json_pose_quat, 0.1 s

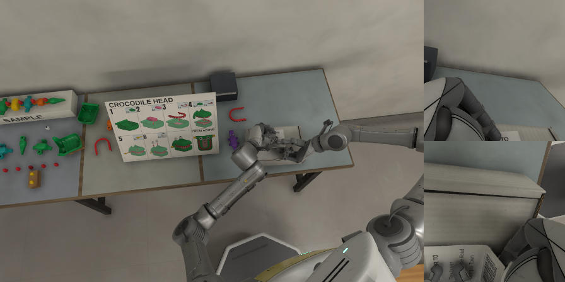R 519 -204 111, 63 75 -21, -41 9 -91, 7, tips 16 35 134, 16 70 134, 7 47 79, -11 44 71. L 575 -214 91, -14 -76 -64, -98 18 0, 2, tips 17 -38 133, 17 -64 135, 7 -47 80, -11 -43 71. Base. Camera 196 191 1209, 37 -12 -92, -36 -93 -2
{"right": {"position": [0.519, -0.204, 0.111], "rotation": [0.620, -0.666, 0.402, -0.100], "gripper": 0.007, "thumb": [0.016, 0.035, 0.134], "index": [0.016, 0.070, 0.134], "middle": [0.007, 0.047, 0.079], "ring": [-0.011, 0.044, 0.071]}, "left": {"position": [0.575, -0.214, 0.091], "rotation": [0.327, 0.580, -0.694, 0.274], "gripper": 0.002, "thumb": [0.017, -0.038, 0.133], "index": [0.017, -0.064, 0.135], "middle": [0.007, -0.047, 0.080], "ring": [-0.011, -0.043, 0.071]}, "base": [0.000, 0.000, 0.000]}

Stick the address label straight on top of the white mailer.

{"right": {"position": [0.518, -0.204, 0.109], "rotation": [0.622, -0.664, 0.402, -0.099], "index": [0.015, 0.070, 0.135], "middle": [0.007, 0.047, 0.080]}, "left": {"position": [0.575, -0.213, 0.086], "rotation": [0.326, 0.581, -0.695, 0.271], "gripper": 0.012, "thumb": [0.015, -0.029, 0.135], "index": [0.016, -0.068, 0.136]}}
